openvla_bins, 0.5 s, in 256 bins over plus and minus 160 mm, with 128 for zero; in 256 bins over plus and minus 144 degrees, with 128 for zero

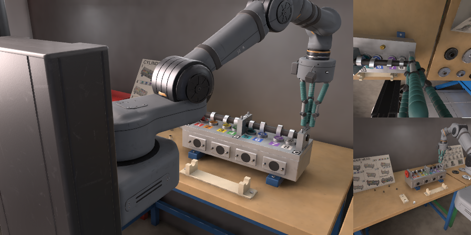R 414 13 985, 0 94 33, 98 -7 19, 12. Base. Camera 1359, 0 -94 -34

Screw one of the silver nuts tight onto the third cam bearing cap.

128 128 128 128 180 146 14 128 128 128
